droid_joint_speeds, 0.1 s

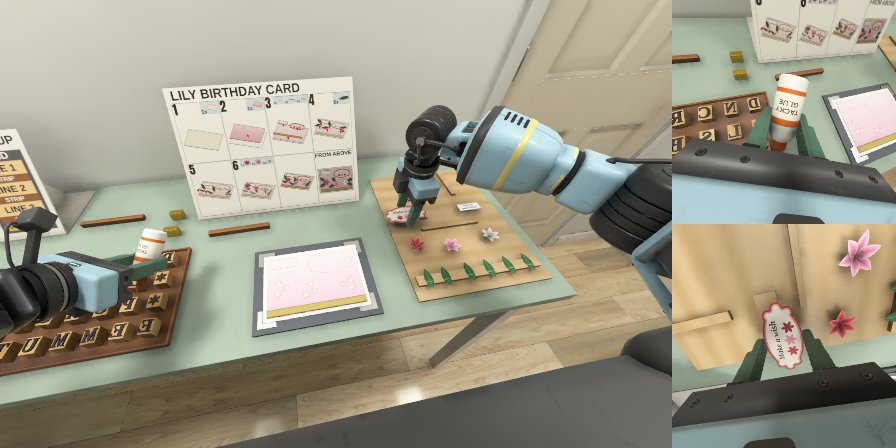R joints 106 40 -81 83 -100 89 -48, 584 -258 38, 0 0 -100, -100 0 0, 51. L joints 91 78 -73 136 46 -48 46, 488 260 109, 67 -32 -66, -43 -90 0, 33. Torso joints 385. Base. Head -10 49. Camera 199 -14 478, 64 -12 -76, -18 -98 0

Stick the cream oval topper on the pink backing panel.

[0.00, -0.35, 0.00, 0.52, -0.03, 0.15, 0.85, 0.56, 0.00, 0.00, 0.00, 0.00, 0.00, 0.00, 0.00, 0.79, 0.000, 0.000, 0.000, 0.00, 0.00, 0.00]
